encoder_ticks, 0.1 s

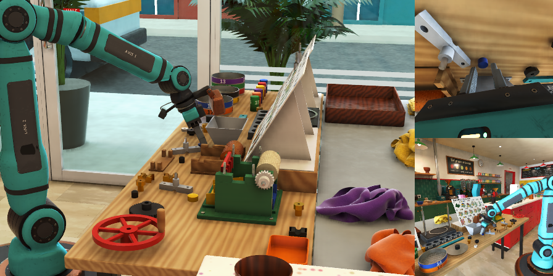R joints -42 -7 126 -16 41 37, 503 338 806, 39 11 -91, -26 97 0, 32. Base. Camera 783 -1575 1414, -13 95 -30, 99 14 1
1576,1965,3481,1866,2511,2466,32,0,0,2048

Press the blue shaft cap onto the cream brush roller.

1575,1970,3488,1863,2500,2471,32,0,0,2048
